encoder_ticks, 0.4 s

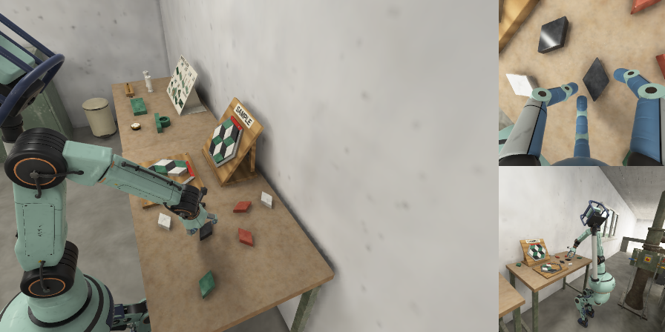R joints 5 0 122 35 44 44, 390 62 63, 16 37 -92, 31 -90 -31, 45, tips 0 -15 147, 53 31 147, -14 8 147. Torso joints 151. Base. Camera 278 -595 871, 33 70 -63, 91 -41 3
2103,2052,3437,2443,2545,2549,45,0,-15,147,53,31,147,-14,8,147,151,0,0,2048

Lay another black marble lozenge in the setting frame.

2104,2073,3444,2463,2528,2525,45,0,-15,146,53,31,147,-13,8,147,151,0,0,2048
